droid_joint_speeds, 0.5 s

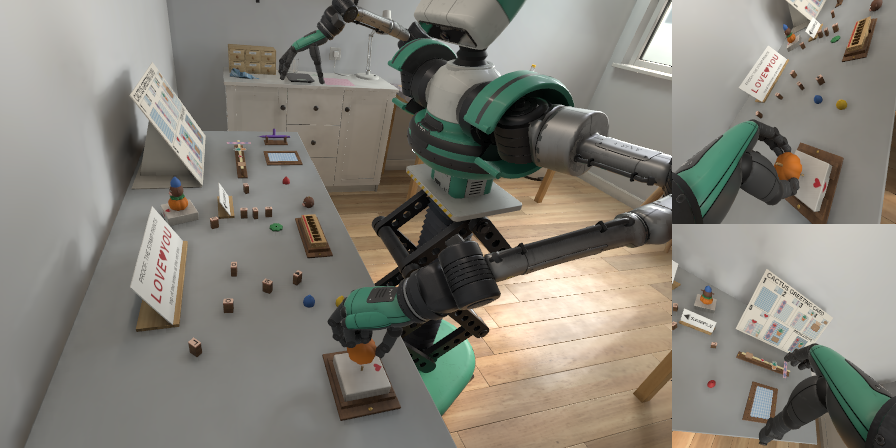R joints 79 118 -45 138 -87 74 -138, 343 -383 306, 1 0 -100, 97 -26 1, 96, tips 15 -12 123, 21 106 124, 4 106 125, -13 107 122, -28 104 102. L joints 65 105 -77 112 120 -41 -49, 392 424 89, 1 0 -100, -78 63 -1, 37, tips 15 -19 124, 24 -70 125, 7 -73 126, -10 -43 56, -22 -42 51. Torso joints 242. Base. Camera 583 775 550, -28 -80 -54, -96 26 10

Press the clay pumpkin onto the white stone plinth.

[0.00, 0.00, 0.00, 0.00, 0.00, 0.00, 0.00, 0.00, 0.000, 0.000, 0.000, 0.000, 0.000, 0.000, 0.000, 0.000, 0.000, 0.000, 0.000, 0.000, 0.000, 0.000, 0.000, -0.01, 0.01, -0.05, 0.00, 0.03, 0.05, -0.06, 0.77, 0.001, -0.002, -0.002, 0.000, 0.000, 0.000, 0.000, 0.000, 0.000, 0.000, 0.000, 0.000, 0.000, 0.000, 0.000, 0.000, 0.000, 0.000, 0.000]
